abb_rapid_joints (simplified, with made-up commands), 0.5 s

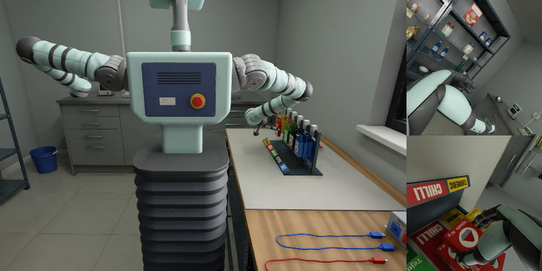R joints 42 68 -78 102 36 -105 71, 437 -484 129, -5 -93 -37, 98 2 -18, 52, tips 12 6 105, 18 72 105, 3 69 105. L joints 28 108 -59 112 143 70 22, 459 597 392, 100 0 -1, 0 -100 -1, 65, tips 13 0 104, 18 -78 105, 3 -78 105. Torso joints 393. Base. Camera -848 -76 538, 94 0 -33, 0 -100 0
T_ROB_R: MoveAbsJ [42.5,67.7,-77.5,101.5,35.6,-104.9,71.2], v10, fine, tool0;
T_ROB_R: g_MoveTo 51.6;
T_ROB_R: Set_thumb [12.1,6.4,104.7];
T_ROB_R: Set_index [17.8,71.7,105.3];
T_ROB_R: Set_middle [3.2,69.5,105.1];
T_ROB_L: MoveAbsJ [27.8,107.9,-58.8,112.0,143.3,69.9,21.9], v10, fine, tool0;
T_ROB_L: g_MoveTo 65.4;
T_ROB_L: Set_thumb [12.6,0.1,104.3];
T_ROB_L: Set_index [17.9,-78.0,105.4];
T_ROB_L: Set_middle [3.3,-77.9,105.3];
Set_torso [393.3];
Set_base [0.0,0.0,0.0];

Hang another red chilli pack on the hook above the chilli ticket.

T_ROB_R: MoveAbsJ [41.9,70.6,-78.6,98.4,31.7,-96.5,68.7], v80, fine, tool0;
T_ROB_R: g_MoveTo 36.7;
T_ROB_R: Set_thumb [12.3,19.5,104.4];
T_ROB_R: Set_index [18.3,62.9,104.5];
T_ROB_R: Set_middle [3.4,64.5,104.3];
T_ROB_L: g_MoveTo 65.6;
T_ROB_L: Set_thumb [12.7,-0.1,104.4];
T_ROB_L: Set_index [17.8,-78.2,105.4];
T_ROB_L: Set_middle [3.4,-77.7,105.4];
Set_base [0.0,0.1,0.0];
